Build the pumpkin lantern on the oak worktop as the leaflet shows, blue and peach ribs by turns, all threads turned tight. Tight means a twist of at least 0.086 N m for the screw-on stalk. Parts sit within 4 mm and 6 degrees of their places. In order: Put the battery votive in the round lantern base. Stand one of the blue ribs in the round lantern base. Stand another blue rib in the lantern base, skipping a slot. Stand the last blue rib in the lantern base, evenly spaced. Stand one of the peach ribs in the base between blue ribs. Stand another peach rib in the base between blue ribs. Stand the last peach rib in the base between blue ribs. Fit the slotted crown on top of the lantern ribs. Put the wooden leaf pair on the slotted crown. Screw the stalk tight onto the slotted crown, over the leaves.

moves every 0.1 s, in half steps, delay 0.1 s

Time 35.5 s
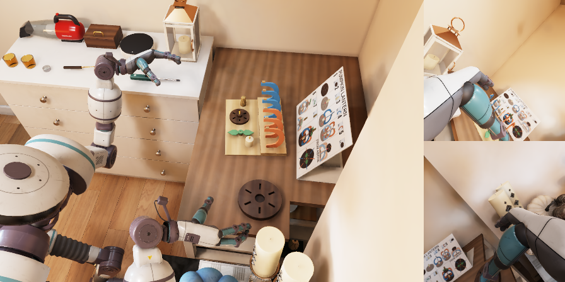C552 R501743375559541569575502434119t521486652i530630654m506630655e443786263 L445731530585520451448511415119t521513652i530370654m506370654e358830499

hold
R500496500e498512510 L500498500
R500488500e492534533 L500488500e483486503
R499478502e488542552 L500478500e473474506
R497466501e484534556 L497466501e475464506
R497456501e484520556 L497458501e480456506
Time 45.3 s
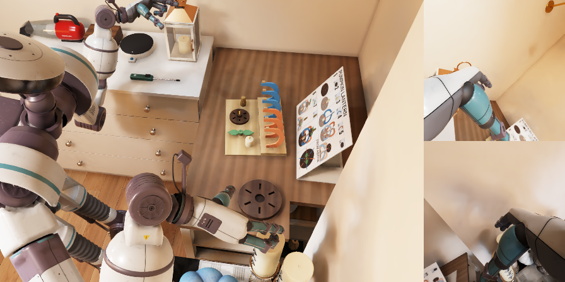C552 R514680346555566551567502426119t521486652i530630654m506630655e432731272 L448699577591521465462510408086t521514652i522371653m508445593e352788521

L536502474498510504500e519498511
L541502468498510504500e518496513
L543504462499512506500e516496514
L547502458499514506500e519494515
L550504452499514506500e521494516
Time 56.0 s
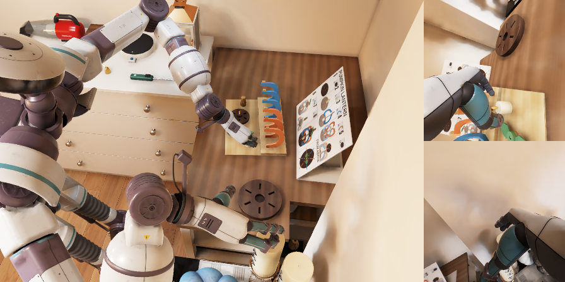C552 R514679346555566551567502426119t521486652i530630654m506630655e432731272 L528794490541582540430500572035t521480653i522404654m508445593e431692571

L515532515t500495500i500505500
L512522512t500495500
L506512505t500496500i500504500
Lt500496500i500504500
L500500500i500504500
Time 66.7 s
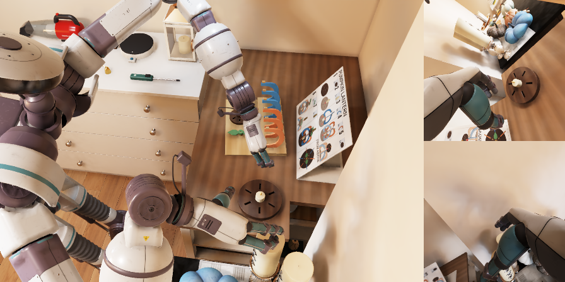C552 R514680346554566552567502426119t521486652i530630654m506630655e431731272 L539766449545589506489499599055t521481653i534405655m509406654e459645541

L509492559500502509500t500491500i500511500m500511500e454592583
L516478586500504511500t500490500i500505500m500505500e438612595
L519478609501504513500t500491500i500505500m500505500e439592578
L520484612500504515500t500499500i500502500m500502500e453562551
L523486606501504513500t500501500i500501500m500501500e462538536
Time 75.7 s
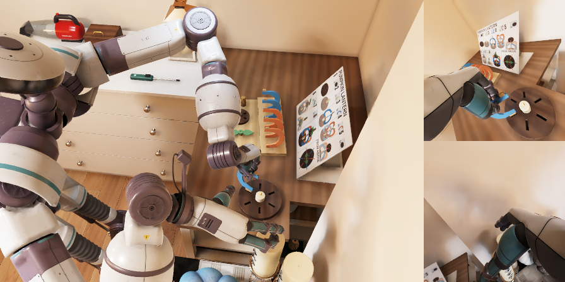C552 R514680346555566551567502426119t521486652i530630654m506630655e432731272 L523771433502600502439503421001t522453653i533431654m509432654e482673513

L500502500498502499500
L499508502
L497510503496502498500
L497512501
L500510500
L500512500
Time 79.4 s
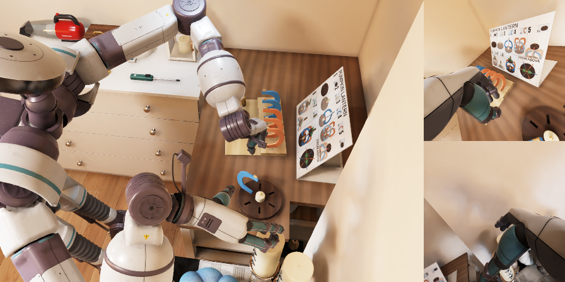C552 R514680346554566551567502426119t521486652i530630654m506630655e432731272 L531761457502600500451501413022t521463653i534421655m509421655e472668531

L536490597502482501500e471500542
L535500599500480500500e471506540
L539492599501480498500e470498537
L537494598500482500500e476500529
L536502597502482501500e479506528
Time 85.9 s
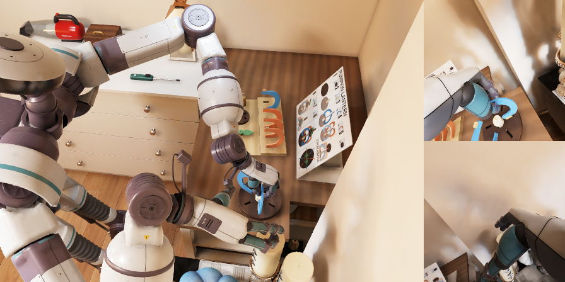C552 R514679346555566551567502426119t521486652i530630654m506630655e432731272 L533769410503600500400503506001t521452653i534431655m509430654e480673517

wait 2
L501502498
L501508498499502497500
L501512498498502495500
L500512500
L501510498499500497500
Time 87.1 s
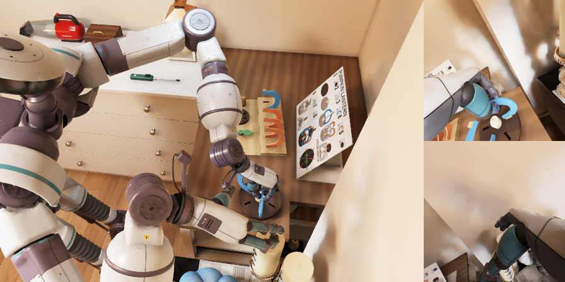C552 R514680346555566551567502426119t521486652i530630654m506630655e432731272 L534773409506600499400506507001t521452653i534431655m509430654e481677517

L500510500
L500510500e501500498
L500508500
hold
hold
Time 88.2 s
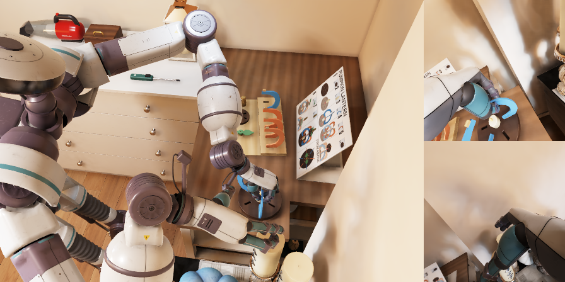C552 R514680346554566551567502426119t521486652i530630654m506630655e432731272 L534776409506600499400506507002t521453653i534431655m509430654e481678516

L500500500t500501500i500499500m500499500
Li500499500m500499500
Lt500503500i500497500m500497500
Lt500504500i500496500m500496500
Li500496500m500497500
Lm500499500
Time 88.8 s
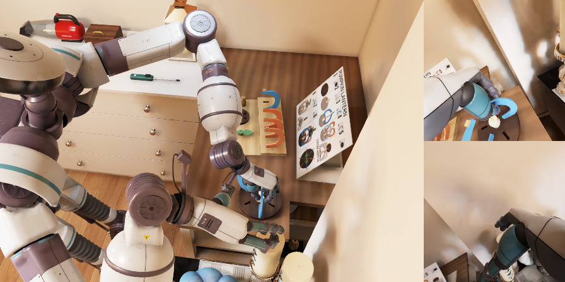C552 R514680346554566551567502426119t521486652i530630654m506630655e432731272 L534776409506600499400506507009t521457653i534427655m509426654e481678516

L500496500
L499474502t501504500i500496500m500496500
L501448507500504500500t501505500e490464517
L508426536500512500500e472446549
L511422568502522501500t500502500e452444579
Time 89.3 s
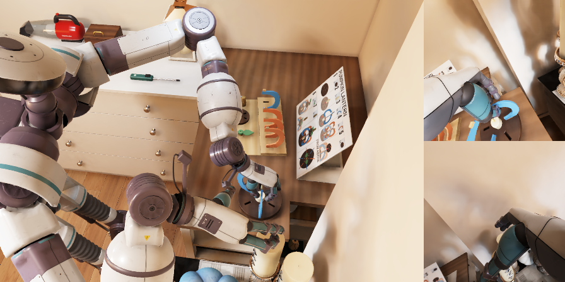C552 R515680346554566551567502426119t521486652i530630654m506630655e432731272 L534770410506600499400506508019t521461653i534422655m509422654e480674518

L516438601502532501500e432456608
L519460620501540503500e420468615
L521480630501542503500e417478608
L526482628502542501500e417472592
L522496617501540503500e428478573
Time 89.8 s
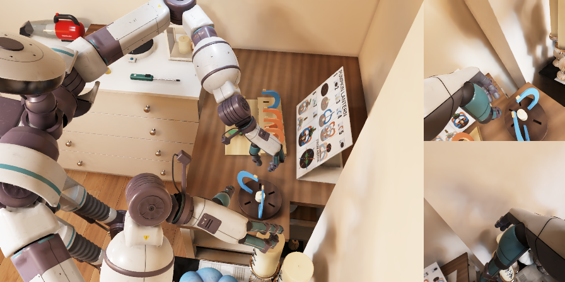C552 R514679346555566552567502426119t521486652i530630654m506630655e433731272 L538756435505600499407505536022t521463653i534421655m509421654e462663543

L521496606501536503500
L516504597501532503500
L518502591502530501500
L518502587502530501500e462546542
L517504591501532503500e460574546
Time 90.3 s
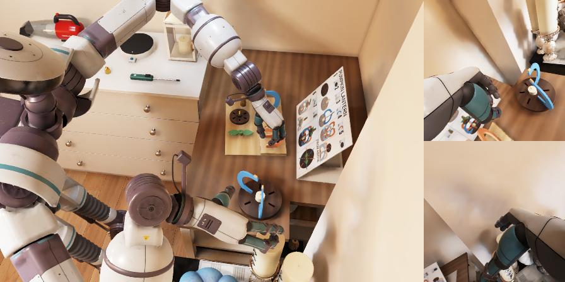C552 R514680346555566552567502426119t521486652i530630654m506630655e432731272 L543755463504600499423504564022t521463653i534421655m509421654e447661558

L516506601501534503500e463572538
L519504609502536501500e471552526
L521502615502540501500e482540516
L522506622502542501500e495536506
L524508627501544503500e509532495
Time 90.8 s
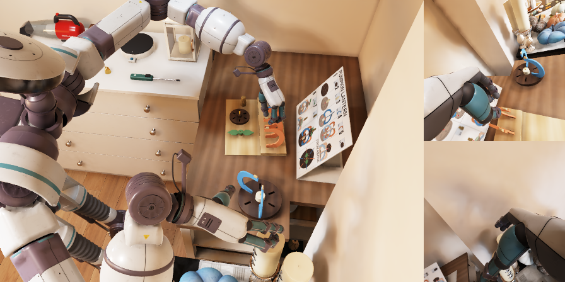C552 R514679346555566551567502426119t521486652i530630654m506630655e432731272 L547756491503600499447502585022t521463653i534421655m509421654e438677567

L525508630503544503500e520522485
L524514629503544503500e536522474
L523518624504544502500e547522464
L522522617504540502500e557522455
L522528604504536502500e564524445
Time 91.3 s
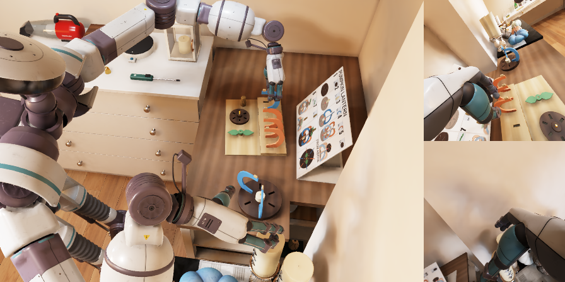C552 R514680346554566551567502426119t521486652i530630654m506630655e432731272 L553759525502600498485502599022t521463653i534421655m509421654e444684563

L514540572505526502500e554526452
L508538536505514502500
L502526514505506502500
hold
hold
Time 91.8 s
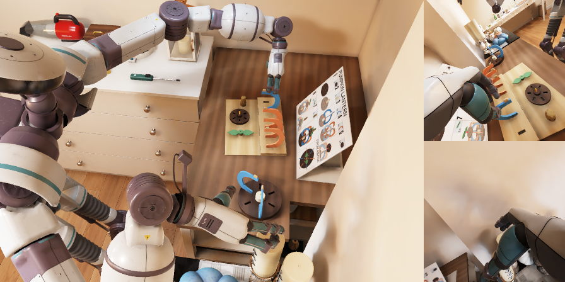C552 R515680346554566551567502426119t521486652i530630654m506630655e432731272 L556767541500600499504501600022t521463653i534421655m509421654e455690553

hold
L501520498502500501500
L503538499504502502500t500498500i500502500m500502500
L503544499t500495500i500505500m500505500
L502534501t500495500i500505500
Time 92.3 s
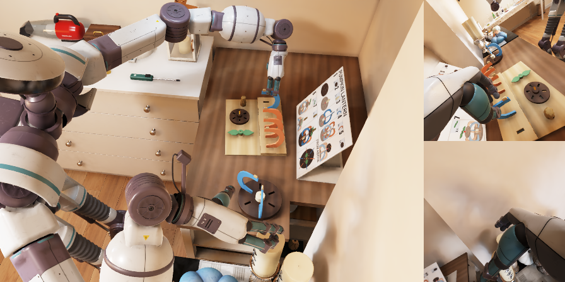C552 R514680346555566551567502426119t521486652i530630654m506630655e432731272 L556771541500600501505499600021t521463653i534422655m509421654e456692552

L500520500t500495500i500506500m500505500
L498508499t500496500i500506500m500505500
Lt500496500i499506500m500505500
Lt500496500i499506500m500505500
L500502500t500495500i500505500m500505500
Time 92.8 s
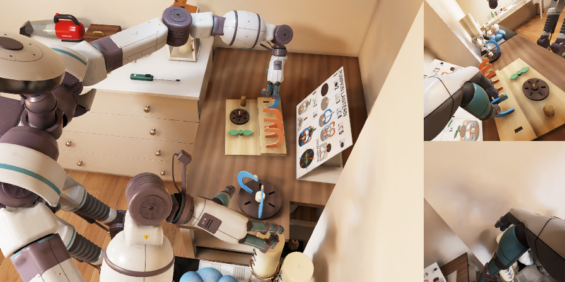C552 R514679346555566551567502426119t521486652i530630654m506630655e432731272 L556775541500600502505498600006t522456653i534430655m509429655e457695551

Lt500501500i500501500m500505500
Lt500495498i499503498m500501499
Lt501490497i499505498m500502498
Lt501485495i499506497m500503497
Lt501487496i499506498
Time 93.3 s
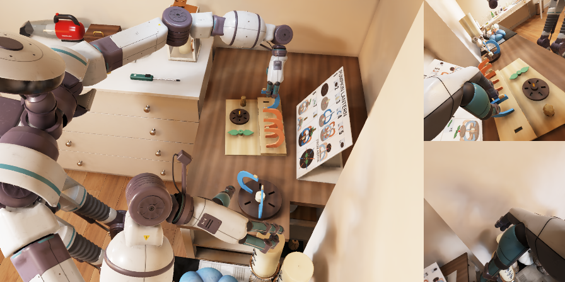C552 R514680346554566551567502426119t521486652i530630654m506630655e432731272 L556776541500600502505498600002t522455653i534433655m509432654e457695551

L500484500i498507498m499505498
L500456500e493472510
L500422496e489456515
L499396488500498500500e485448519
L500384471500496500500e480446520
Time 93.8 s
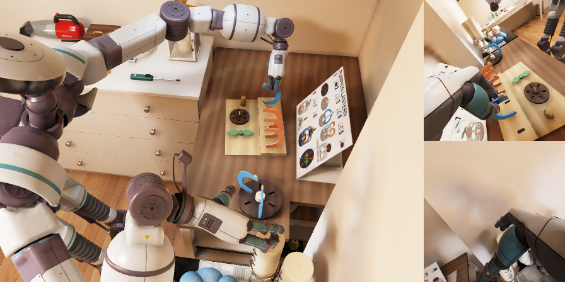C552 R514679346554566551567502426119t521486652i530630654m506630655e432731272 L556764541500600502505498600001t521454653i534433655m509432655e455690553

L497388453500494500500e478448521
L497396429498492499500e476452520
L494412410498490499500e479462517
L493432392498488499500e484470512
L493450383497486501500e489474506
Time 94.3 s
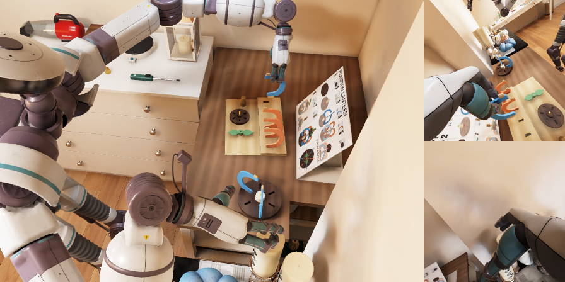C552 R514680346554566551567502426119t521486652i530630654m506630655e432731272 L555737523501600502498498600001t521454653i534433655m509432655e449677558

L491468378496484500500e497482503
L491482373496484498500e500488500
L492492371496486498500e508490492
L492496370496486498500e515488485
L492500370496484498500e522488479
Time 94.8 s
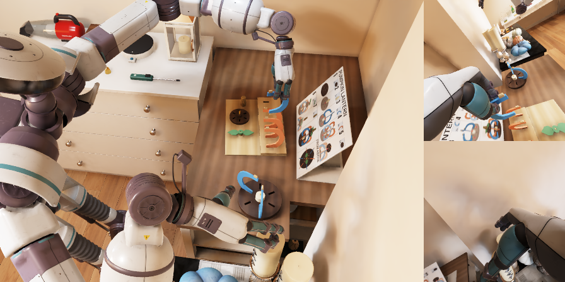C552 R514679346555566551567502426119t521486652i530630654m506630655e432731272 L553731490501600501484499599001t521454653i534433655m509432655e449671558

L492508370496484500500e524488476
L492514370496484500500e531492470
L492522371496484498500e533490466
L492536376498486499500e538494460
L494546381496486498500e539498456
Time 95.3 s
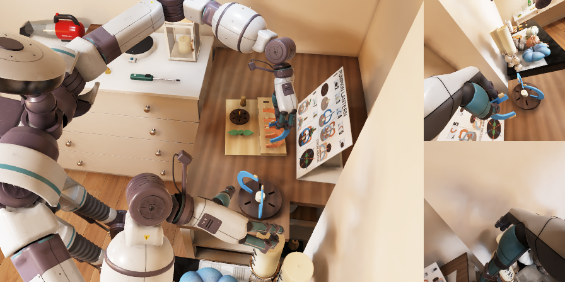C552 R514680346554566551567502426119t521486652i530630654m506630655e432731272 L551734456501600499470501595001t521454653i534433655m509432655e456668551

L493570392496488498500e540506454
L494588405498490499500e541516453
L497604429498492499500e537528457
L499612453498494499500e526540470
L500600476499496497500e517540481
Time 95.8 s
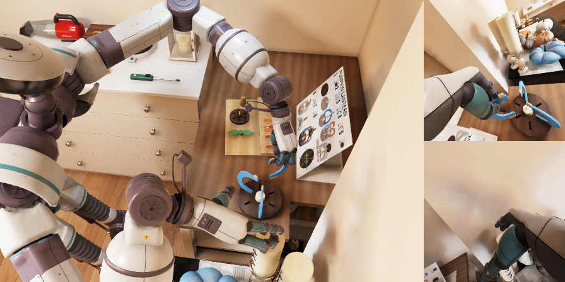C552 R514680346554566551567502426119t521486652i530630654m506630655e432731272 L550754431501600498461502592001t521454653i534433655m509432655e467670538

L497580492e512536488
L500546500e504522495
L502522501e500510500
hold
hold
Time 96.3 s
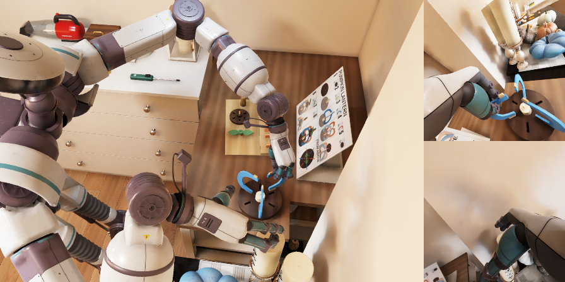C552 R514679346555566551567502426119t521486652i530630654m506630655e432731272 L550768429502600498460503592001t521454653i534433655m509432655e470677535

L500500500t503488497i499507497m500506497
hold
hold
L499504502498498499500
L499508502496496500500
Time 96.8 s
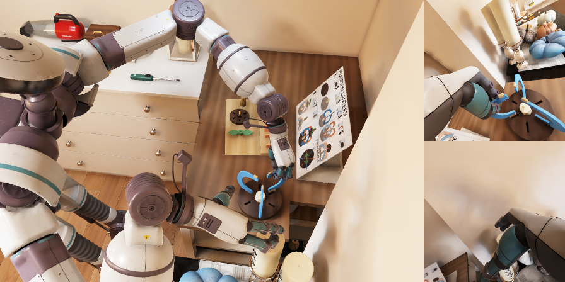C552 R514680346554566551567502426119t521486652i530630654m506630655e432731272 L550769429502600498460503592001t522454653i534433655m509432655e470677535

L501512503496496500500
L501510503496494500500
L501510503496494500500
L499512502
L500512500
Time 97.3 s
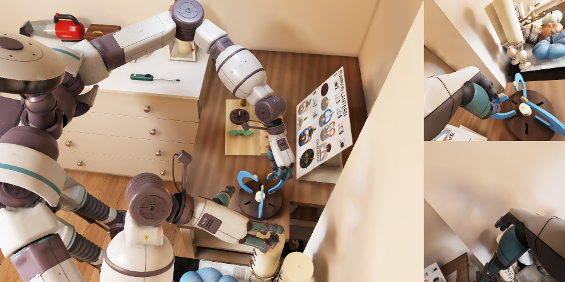C552 R514680346554566551567502426119t521486652i530630654m506630655e432731272 L550771430502600494456506590001t522454653i534433655m509432655e469679537

L500512500
L500514500
L500500500
hold
hold
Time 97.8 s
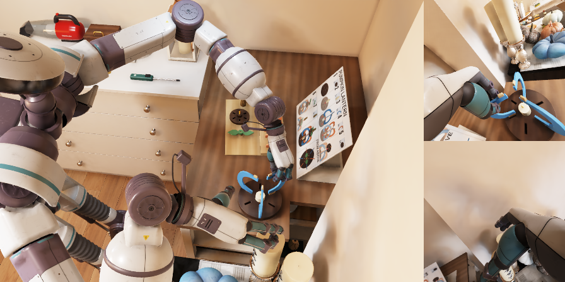C552 R514680346554566551567502426119t521486652i530630654m506630655e432731272 L550772430502600494456507590001t522454654i534434655m509432654e469680537

hold
hold
hold
L500494500
L500490500
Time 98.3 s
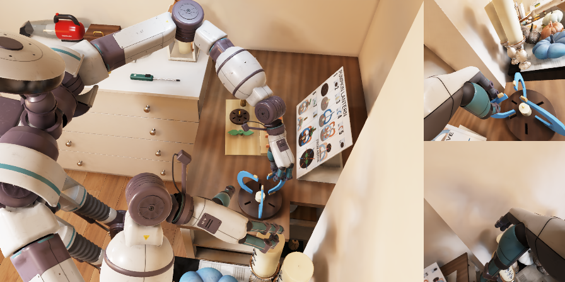C552 R514679346555566551567502426119t521486652i530630654m506630655e432731272 L550772430502600494456507590001t522454654i534434655m509432654e469680537

L500490500
hold
hold
hold
L501500498502500501500
L501502498506502501500
